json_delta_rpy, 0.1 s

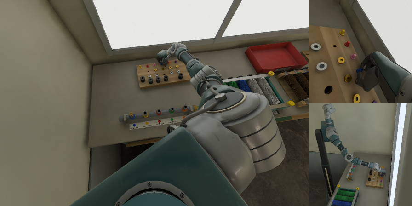R 602 -447 31, 1 -1 -100, 98 22 1, 2, tips 17 33 106, 19 57 108, 6 43 74, -10 40 66, -22 39 60. Base. Head -34 66. Camera 103 -40 755, 33 -23 -91, -57 -82 0

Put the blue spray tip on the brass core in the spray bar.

{"arm": {"grip": 0.01, "thumb": {"thumb_x": -0.7, "thumb_y": -1.0, "thumb_z": -1.2}, "index": {"index_x": -0.6, "index_y": 0.9, "index_z": -1.6}, "middle": {"middle_x": 0.0, "middle_y": 0.0, "middle_z": -1.6}, "ring": {"ring_x": 0.0, "ring_y": 0.0, "ring_z": -1.5}}}
